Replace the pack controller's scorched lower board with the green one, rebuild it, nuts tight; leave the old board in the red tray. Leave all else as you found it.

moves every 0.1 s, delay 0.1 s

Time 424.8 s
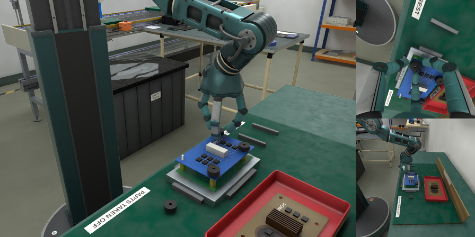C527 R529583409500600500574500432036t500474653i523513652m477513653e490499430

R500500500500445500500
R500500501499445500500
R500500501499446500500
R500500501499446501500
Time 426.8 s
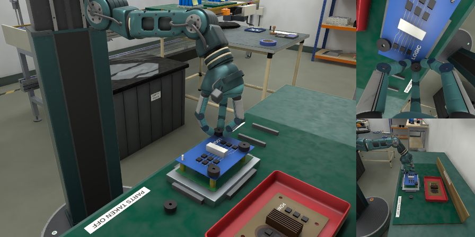C527 R529583409500600500429500571023t500480652i518510652m483510652e459522454

R500500500500515500500t500507497i491495496m509495496
R500501501500535500500i490495495m510494495
R500500501500547500500
R500500500500552500500
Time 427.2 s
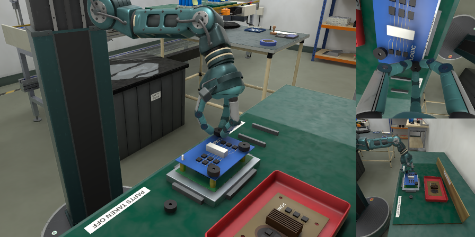C527 R529584409500600500457500591020t500482652i516509652m484509652e461522454

R501500500500554500500t500508497i490494495m511494495
R501500501500555501500t500508496i488493494m512493494
R501500500500555501500t500509496m513493493
R501500500500555500500
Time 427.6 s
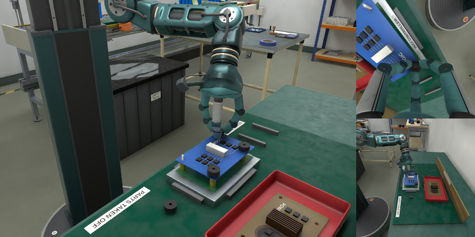C527 R529584409501600500527500596020t500482652i516509652m485509652e473517451

R501499500501555500500
R501499500501554500500
R501500500501554500500
R501499500501555500500
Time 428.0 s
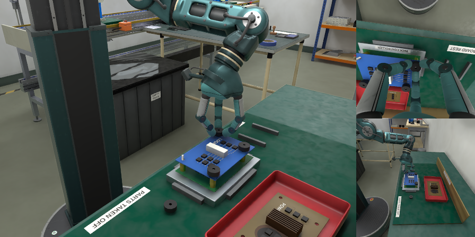C527 R529584409501600499593500536019t500482652i516509652m485509652e486508444

R501499500501555500500
R501499500501555500500
R501499500501555499500
R501499500501555499500
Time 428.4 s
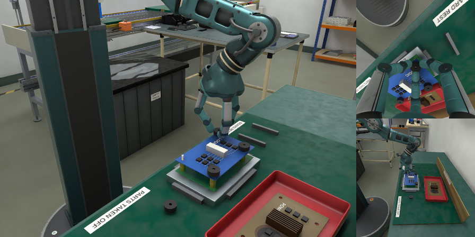C527 R529584409500600499594500465019t500482652i516509652m485509652e493499434

R501499500501555499500
R501500500501555499500
R500500500501555499500
R500499500501555499500
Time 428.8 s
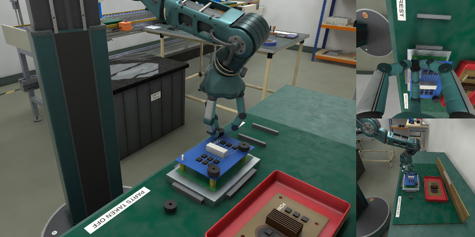C527 R529584409500600499528499404019t500482652i516509652m485509652e486502430

R500500500500555499500t500508497i490495495m510494495
R500500500500555499500t500507497i492495496m509495496
R500499500500555499500i491495495m510494495
R501500500500554500500t500509496i489494494m511493494
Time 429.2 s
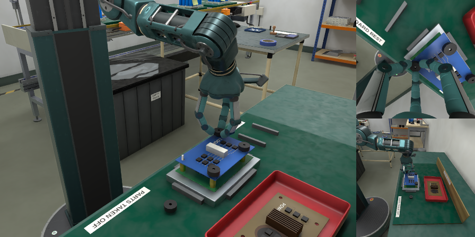C527 R529584409500600500448500415020t500481652i516509652m485509652e472513436

R501500500500555500500t500505498i494497497m506496497
R501499500500555499500t500499500i500500501m501500500
R501499500500541499500i501501500m499500500
R501498499499518499500t500498500i501501500m499501500
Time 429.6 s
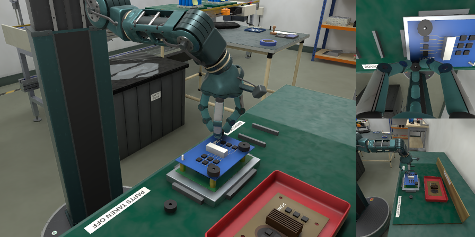C527 R529583410500600500403500477022t500481652i517510653m484509652e462520446

R500499500499491500500t500498500i502501499m499501499
R500500500500466501500t500497500i502501500m498501499
R500501500500451501500t500495500i504503500m495503500
R500500499500446500500
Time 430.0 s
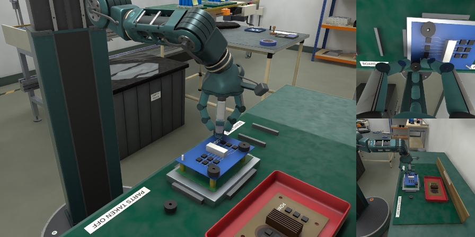C527 R529583409500600499411499454027t500478652i519511652m481511652e463520446

R500500500501446500500t500497500i503502500
R500500500501446500500
R500499500500446500500i501501500
R501499500500446501500
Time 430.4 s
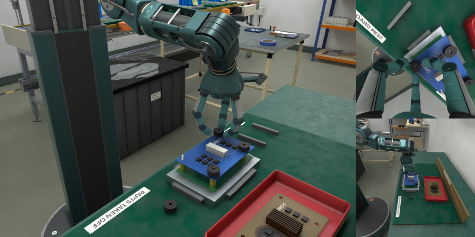C527 R529583409501600499474500403035t500474652i522513652m478513652e473513436

R501500501500446501500
R501499501500446500500
R500499500500446500500
R500499500500446501500
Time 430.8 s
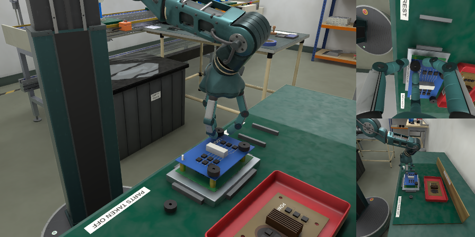C527 R529583409501600499553499415035t500474652i523513652m477513652e486502431

R500500501500446501500
R501500501500446500500
R500500501500446500500
R500500500499446500500
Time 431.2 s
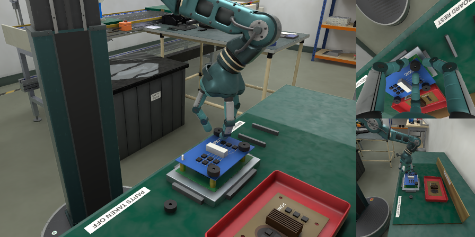C527 R529583409501600500596500472035t500474652i523513652m477513652e493499434

R499500500499446500500
R500500500499446500500
R500500501499446500500
R499500501500446501500
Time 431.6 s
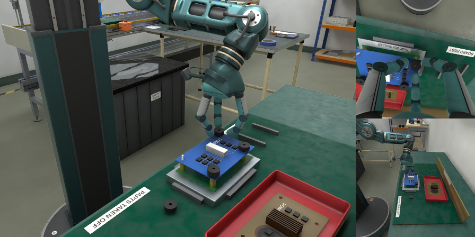C527 R529583409501600500580499560035t500474652i523513652m477513652e485509444

R499500500500447501500
R499500500499446500500
R499501501500446500500
R499501501500447500500
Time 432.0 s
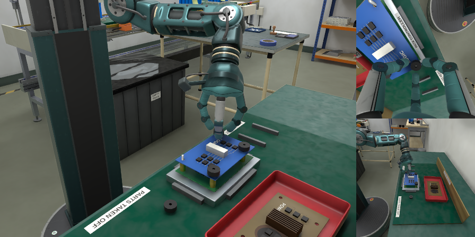C527 R529583409500600500510500599035t500474652i523513652m477513652e472518452

R499500500500448499500t500505500i496498500m504498500
R499500499500449499500
R500501499499458499500m504497500
R500502499499478500500t500504500i496498500m504497500
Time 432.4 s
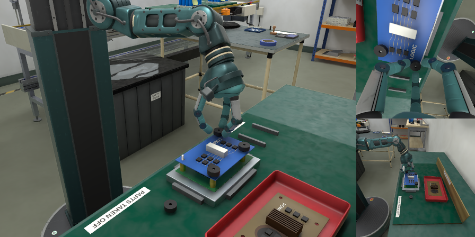C527 R529583410500600500438500579028t500478652i520511652m480511653e461522454

R500503500t500501500i499500500m501499500
Rt500504499i495497498m505497498
R500501500t500508497i490494496m510494495
Rt500506498i492496497m508496497
Rt500506498i492495497m507496497
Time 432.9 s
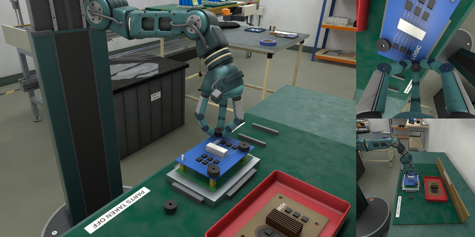C527 R529584409500600499430500571020t500482652i517510652m484509652e459522454

R500500500500507500500t500509496i488493494m512493494
R500500500500525500500t500514493i482489489m519489489
R500500501501541500500t500515493i481489489
R500500500500550500500t500517491i479488487m522488486
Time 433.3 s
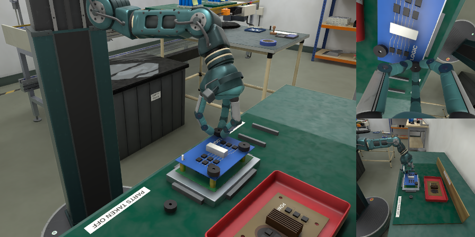C527 R529584410500600500449500586019t500482652i516509651m485509652e460522454

R500500500500554500500t500519489i477487485m523486484
R500500500500556500500t500521488i475485483m526485482
R500500500500556500500
R500500500500556500500
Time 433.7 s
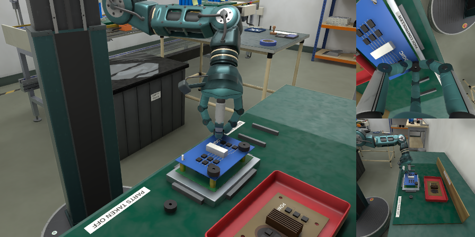C527 R529584409501600500527500596018t500483651i515509651m485509651e471518452

R500500500500552500500
R500499501500533501500
R500499501500513501500
hold
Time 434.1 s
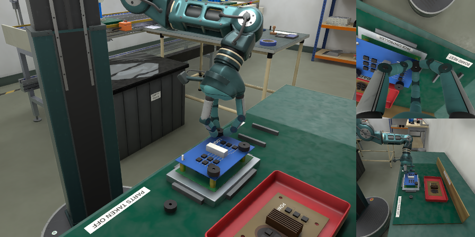C527 R529584409500600499575501566018t500483651i516509651m486508651e483511447

hold
Rt500515492i480488487m520489487
Rt500505498i493496497m507496497
Rt500499500i501500500m499500500
Rt500499500
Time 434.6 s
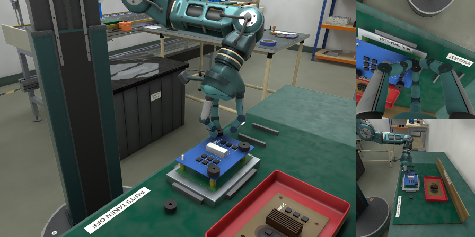C527 R529584409500600499576501565019t500483651i516509651m485509651e483511446

Rt500498500i501501500m499501500
Rt500498500i501501500m498501500
Rt500495500i504502500m495503500
Rt500493500i504503500m495503500
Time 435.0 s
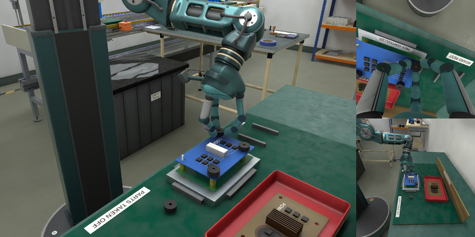C527 R529584409500600499577501564024t500480652i518510652m483510652e484511446

hold
Rt500497501m497502501
Ri501501501
R500498500500498499500
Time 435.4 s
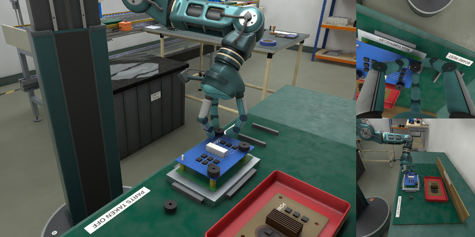C527 R529584409500600499577501564034t500474652i522513652m479512652e484511446

R500497500500493499500
R500498500500476500500
R500500500500457500500
R500500500500448500500
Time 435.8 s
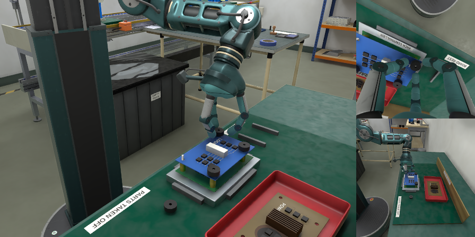C527 R529583409501600500570500571036t500473653i523513653m477513653e480513448

R499499500500446500500
R499500500500446500500
R499500500499447500500t500503500i497498500m503498500
R499500500499449500500t500505500i495497500m505497500
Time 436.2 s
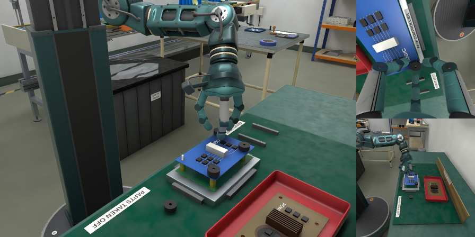C527 R529583410500600501490499599036t500473653i523513653m477513653e467520453

R500500499500452499500t500505500
R500501498500468499500t500505500i495497500m505497500
R500503499499487500500t500502499i497498498m503498498
Rt500506498i492495497m508495497
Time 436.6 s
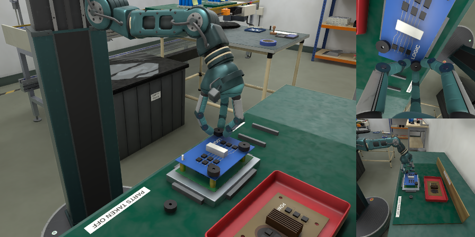C527 R529583409500600500433500574026t500478653i519511653m481511653e459522454

Rt500509496i488493494m512493494
Rt500510496i486492493m514492493
hold
R499501500500502500500t500509496i485491492m514492493
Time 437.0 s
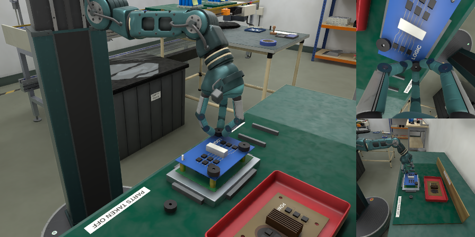C527 R529584409500600500429500571019t500483651i516509652m485509652e459522454

R499501500500516500500t500516492i477487485m522487486
R499501500501535500500t500520489i472484481m527485481
R499501500501547500500
R500501501500553500500
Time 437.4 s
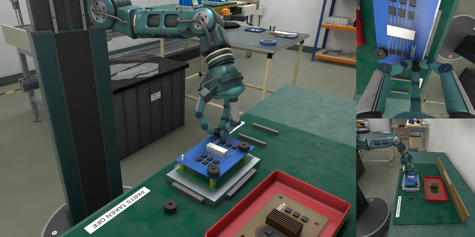C527 R529584409500600500457500590018t500483651i515509651m485509651e461522454

R501500501500555500500
R501500500500556500500
R501500499500557501500
R500500499500557501500
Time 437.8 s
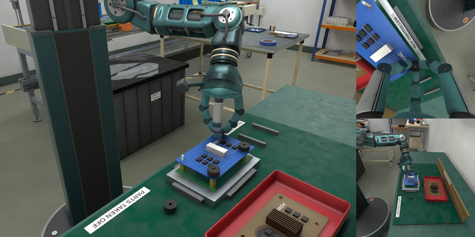C527 R529584410501600500535500594018t500482651i515508651m486508651e472518452

R499500499500545501500i475485482m524486483
R498500499500524501500
hold
hold
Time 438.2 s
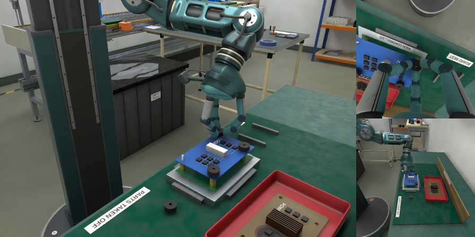C527 R529584409500600499575501566017t500484651i517510652m487507651e483511447

Ri472483481m523487484
R499500502t500510495i485491492m512493493
R500500501t500501500i499500500m501500500
R500500500t500499500i501500500m499500500
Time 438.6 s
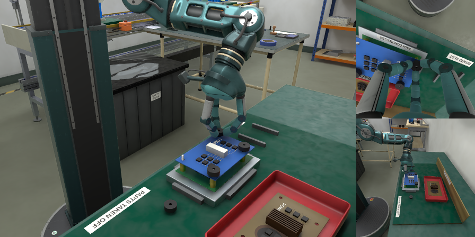C527 R529584409500600499575501566018t500484651i518510652m487508651e483511446

Rt500498500m499501500
Rt500497500i500500499m499501500
Rt500497500i501501500m498501500
Rt500492500i505503500m493504500
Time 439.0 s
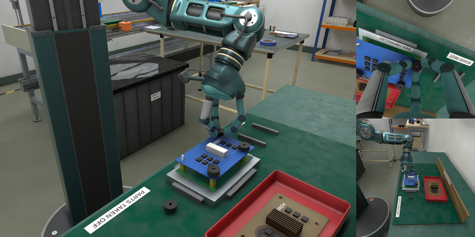C527 R529584409500600499576501565023t500481651i519511652m485509651e484510446

Rt500491501i505503500m493504501
Rt500494501i503502500
Rt500498501m497502501
hold
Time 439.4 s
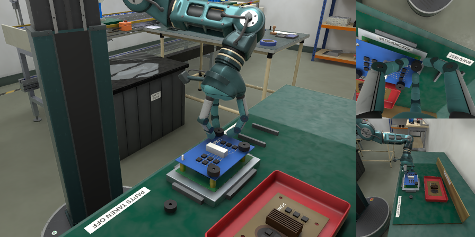C527 R529584409500600499577500564037t500473652i524514652m478513652e484510446

hold
R500492500
R499484498500499500500
R492485487500497500500
R484490474500495500500
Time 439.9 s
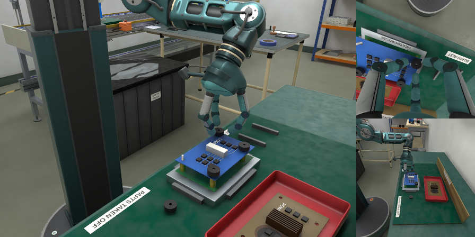C527 R529581409500600499576500565037t500473652i524514652m477513652e483511446

R479495464500494500500
R476498458500494500500
R476499456500495500500
R475500457500495500500
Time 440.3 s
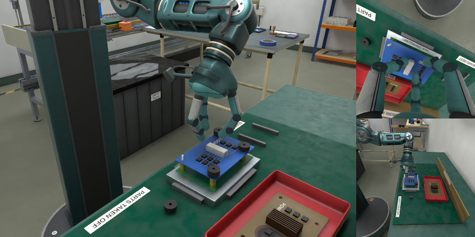C527 R520578394500600500571500571037t500473652i524514652m477513652e477513441

R475500457500494500500
R476500458499494500500
R477500460499495500500
R478503464499495500500
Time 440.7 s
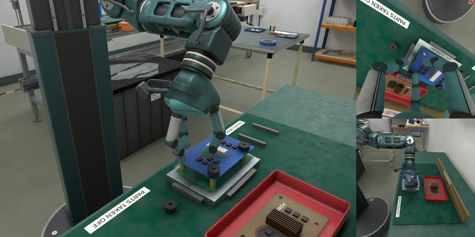C527 R509578375500600500564500577037t500473652i524514652m477513652e473512433

R483512471499495500500
R488521479499495500500
R494527489500495500500
R499527496499495500500
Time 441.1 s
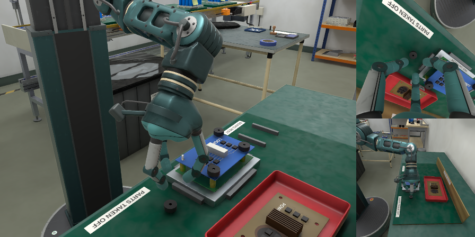C527 R501583362500600500558500581037t500473652i524514652m477513652e471509426

R500522500499494500500
R501515501499495500500
R500507500500497500500
hold
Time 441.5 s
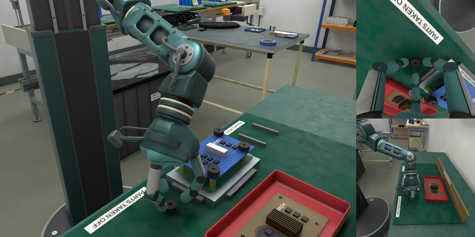C527 R501593361500600500552500586037t500473652i524514652m477513652e473506423

R500500500
hold
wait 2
R500500500
hold
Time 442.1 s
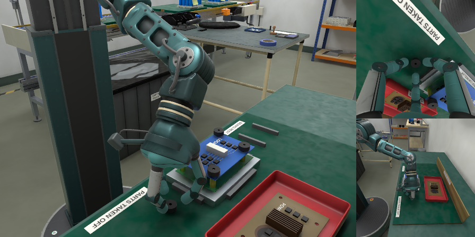C527 R501593361500600500550500586037t500473652i524514652m477513652e473506423

hold
R500505500
R500509500
R500510499
R500508499t500503500i498499500m502499500
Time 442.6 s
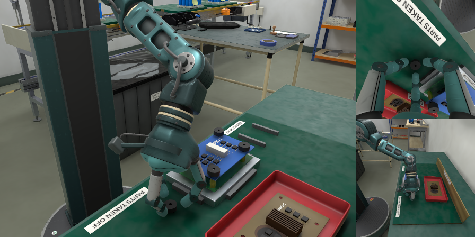C527 R501596361500600500550500586037t500473652i524514652m477513652e475504421

R500505500t500505500i496498500m504498500
Rt500505500
Rt500505500i496498500m504498500
R500501501t500504500i496498500m504498500
